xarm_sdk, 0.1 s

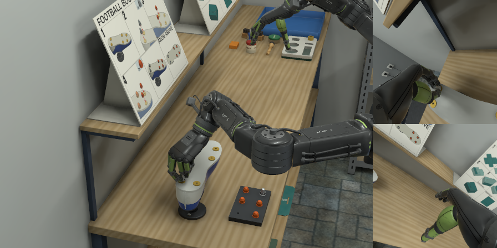R 468 -214 361, 0 0 -100, 100 0 0, 96, tips 15 -12 123, 21 106 124, 4 106 125, -13 107 122, -28 104 102. L 559 303 147, 0 0 -100, -55 -84 0, 9, tips 15 -36 124, 23 -60 125, 6 -59 125, -10 -42 57, -21 -41 52. Base. Camera 21 1531 1074, 34 -80 -49, -92 -39 0
right.set_servo_cartesian([468.4, -213.7, 360.9, -179.9, -0.1, 90.0])
right.set_gripper_position(850)
right.move_thumb(14.9, -12.0, 123.1)
right.move_index(21.1, 105.6, 124.2)
right.move_middle(3.9, 106.3, 125.3)
right.move_ring(-12.5, 106.7, 121.6)
right.move_little(-28.1, 104.4, 102.2)
left.set_servo_cartesian([559.1, 303.1, 147.0, -179.9, 0.3, -33.2])
left.set_gripper_position(75)
left.move_thumb(15.0, -35.6, 124.2)
left.move_index(23.4, -59.7, 125.3)
left.move_middle(6.3, -58.5, 124.6)
left.move_ring(-10.0, -42.4, 57.3)
left.move_little(-21.4, -41.5, 52.1)
base.move(0.0, 0.0, 0.0)

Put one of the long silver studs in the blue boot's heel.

right.set_servo_cartesian([468.7, -213.3, 360.9, -179.9, -0.1, 90.0])
left.set_servo_cartesian([558.9, 304.0, 146.0, -179.9, 0.3, -55.6])
left.set_gripper_position(0)
left.move_thumb(16.8, -49.0, 119.4)
left.move_index(22.4, -52.9, 123.1)
left.move_middle(6.3, -53.1, 122.3)
left.move_ring(-10.0, -43.5, 55.5)
left.move_little(-21.2, -41.9, 51.6)
base.move(0.0, -0.1, 0.0)
